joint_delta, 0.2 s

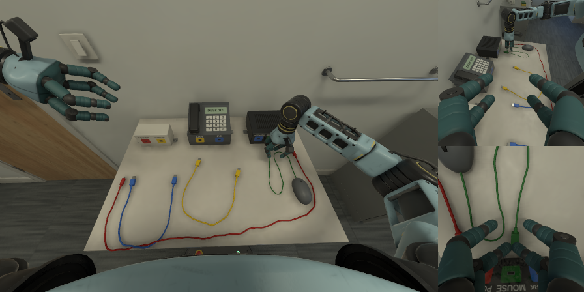R joints 53 49 -58 98 69 -98 -46, 474 -251 57, -6 0 -100, 5 100 0, 36, tips 19 -27 132, 19 26 132, -19 9 127, -19 -7 127. L joints 43 73 -11 107 -48 89 -133, 410 239 372, 9 -82 -57, -99 -13 2, 51, tips 19 33 131, 19 -34 131, -19 -34 131, -19 34 131. Torso joints 679. Base. Head -2 53. Camera 127 -2 571, 60 -2 -80, -3 -100 0

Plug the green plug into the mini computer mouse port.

R497496504518497495553507t500497500i500505500m500524504r500474504 L500500500500500500500501t500500500i500500500m500500500r500500500 B500500500 E499499
